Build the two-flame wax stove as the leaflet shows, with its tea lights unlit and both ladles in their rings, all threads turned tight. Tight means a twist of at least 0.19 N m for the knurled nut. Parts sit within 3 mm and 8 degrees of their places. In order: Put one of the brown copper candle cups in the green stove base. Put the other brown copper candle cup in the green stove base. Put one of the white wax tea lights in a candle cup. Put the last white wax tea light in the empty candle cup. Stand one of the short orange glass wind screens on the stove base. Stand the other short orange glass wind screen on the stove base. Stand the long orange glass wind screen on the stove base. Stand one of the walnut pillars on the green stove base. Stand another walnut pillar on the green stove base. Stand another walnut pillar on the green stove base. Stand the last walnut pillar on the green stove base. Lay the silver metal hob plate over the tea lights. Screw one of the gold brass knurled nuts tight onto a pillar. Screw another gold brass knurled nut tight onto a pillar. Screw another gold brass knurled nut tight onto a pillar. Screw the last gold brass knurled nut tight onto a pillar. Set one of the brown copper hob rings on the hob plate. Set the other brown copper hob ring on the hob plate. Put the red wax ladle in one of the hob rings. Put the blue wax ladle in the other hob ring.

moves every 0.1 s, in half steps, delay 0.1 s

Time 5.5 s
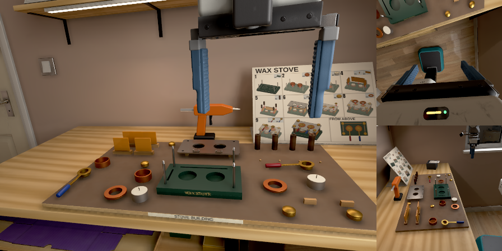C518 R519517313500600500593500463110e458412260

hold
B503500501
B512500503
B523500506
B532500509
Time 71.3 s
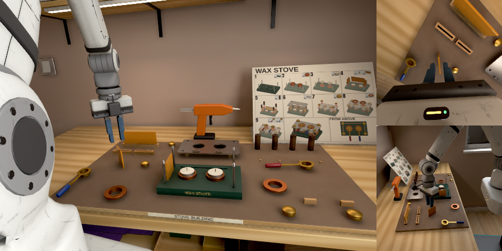C518 R443559410499600500587501550020e452433345

R498508500
R498522498
R498532498
R498534498
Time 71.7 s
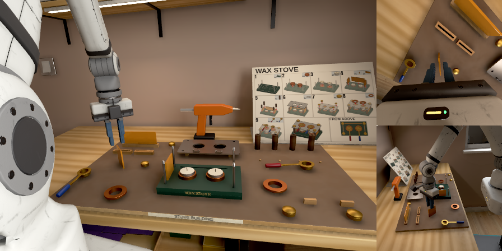C518 R443562409499600500587501550020e452434346

R498532500
R500528500
R500520500500500500480
R500512500
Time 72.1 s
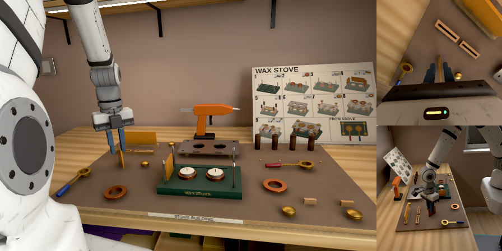C518 R442569409499600500587501550020e451438350

R500504500
hold
hold
hold
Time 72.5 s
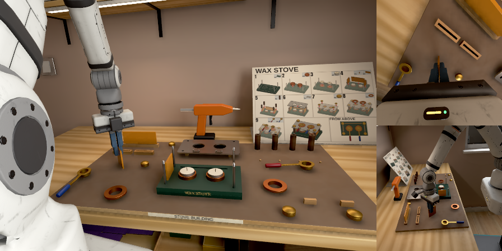C518 R442570409499600500587501550003e451439351

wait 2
R500478500
R502456498
R514430493500504500500
R529414488500508500500
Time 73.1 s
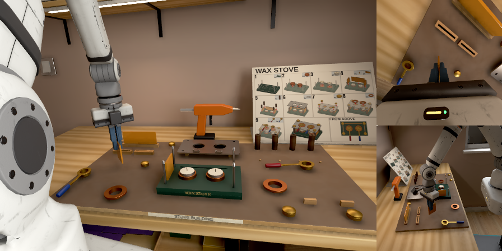C518 R443563409499600500587501550003e451436349

R551416479500512500500
R570432469500516500500
R586450464500520500500
R594464464498524500500
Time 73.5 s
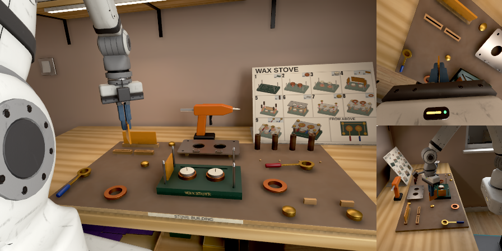C518 R455547404499600501591501540003e457427336

R596476462498524498500
R598484459500524498500
R598490459500524498500
R600496459498524500500
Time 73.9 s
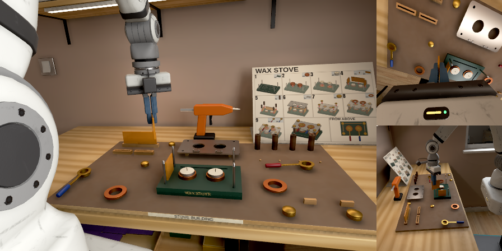C518 R479542395499600501598501521003e468421326

R600502459498524500500
R600506459500524498500
R600510459500524498500
R598516459500524498500
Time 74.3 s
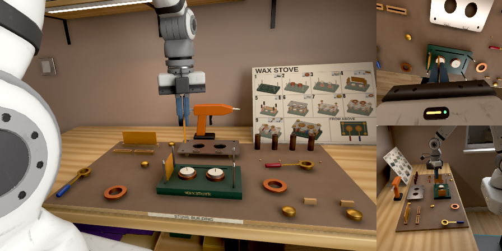C518 R498543387499600501600501505003e474421323

R596528462500524498500
R590540462500522500500
R578558469498518500500
R563570476498514498500
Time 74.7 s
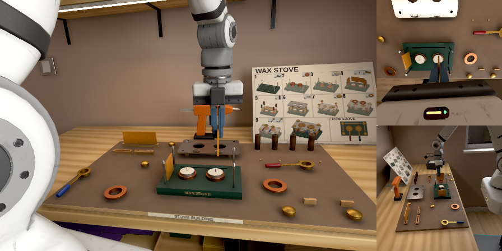C518 R518550379498600501599502488003e484423323

R537564486500510498500
R516548493
R502526498
R500510500
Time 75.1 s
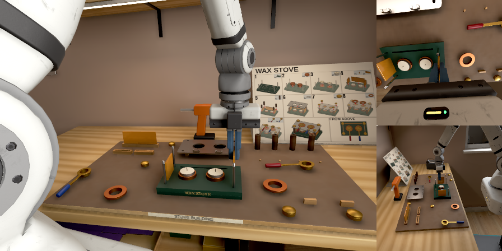C518 R526562376499600500598501482003e493430330

hold
hold
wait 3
R500504502
R500510504
